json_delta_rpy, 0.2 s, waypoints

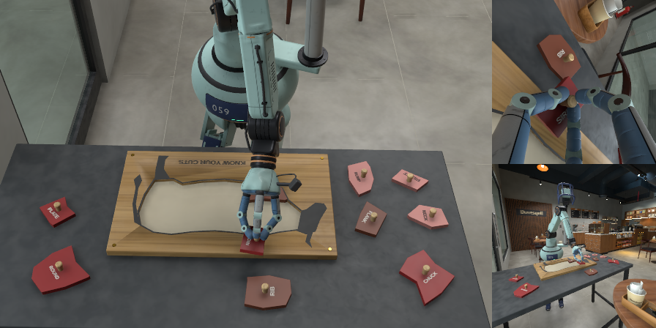R 529 255 79, 80 19 -57, 48 -77 42, 12, tips 0 -16 146, 9 5 144, -14 7 146. Base. Camera 1291 498 1194, -63 -23 -74, -34 94 0

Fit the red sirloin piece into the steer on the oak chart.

{"arm": {"position": {"x": -2.4, "y": -20.8, "z": 0.1}, "rotation": {"roll": 0.2, "pitch": -0.5, "yaw": -10.0}, "grip": 0.00, "thumb": {"thumb_x": 0.0, "thumb_y": 6.8, "thumb_z": -2.9}, "index": {"index_x": -2.2, "index_y": -1.2, "index_z": -0.8}, "middle": {"middle_x": 5.6, "middle_y": -8.2, "middle_z": -4.0}}}
